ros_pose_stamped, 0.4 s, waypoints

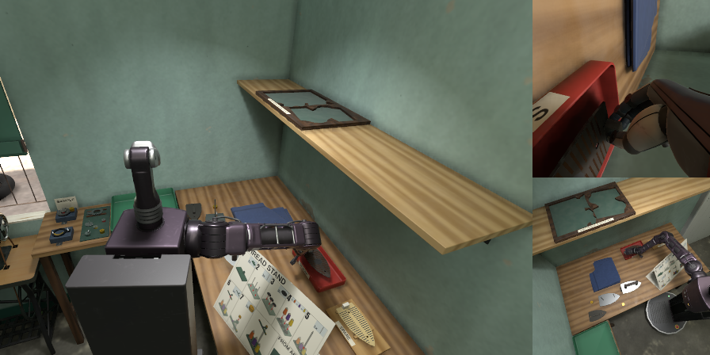R 432 -583 54, 18 -70 -69, 96 29 -4, 9, tips 13 29 104, 21 51 106, 6 51 105, -9 36 47, -18 35 43. Base. Camera -566 -212 1048, 85 -11 -51, -9 -99 8
pose: {position: {x: 0.4318, y: -0.5825, z: 0.0541}, orientation: {x: 0.541, y: 0.744, z: -0.247, w: 0.304}}
gripper: {position: 0.0088}
thumb: {thumb_x: 0.0129, thumb_y: 0.0292, thumb_z: 0.1045}
index: {index_x: 0.0206, index_y: 0.0506, index_z: 0.1058}
middle: {middle_x: 0.0056, middle_y: 0.0507, middle_z: 0.1053}
ring: {ring_x: -0.0089, ring_y: 0.0362, ring_z: 0.0469}
little: {little_x: -0.0184, little_y: 0.0351, little_z: 0.0429}
base: {forward: 0.0000, left: 0.0000, turn_left: 0.000}

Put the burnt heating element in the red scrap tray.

pose: {position: {x: 0.4314, y: -0.5828, z: 0.0251}, orientation: {x: 0.541, y: 0.744, z: -0.248, w: 0.304}}
gripper: {position: 0.0000}
thumb: {thumb_x: 0.0140, thumb_y: 0.0493, thumb_z: 0.0965}
index: {index_x: 0.0181, index_y: 0.0396, index_z: 0.1018}
middle: {middle_x: 0.0051, middle_y: 0.0436, middle_z: 0.1023}
ring: {ring_x: -0.0091, ring_y: 0.0364, ring_z: 0.0466}
little: {little_x: -0.0179, little_y: 0.0342, little_z: 0.0429}
base: {forward: -0.0004, left: -0.0006, turn_left: 0.000}
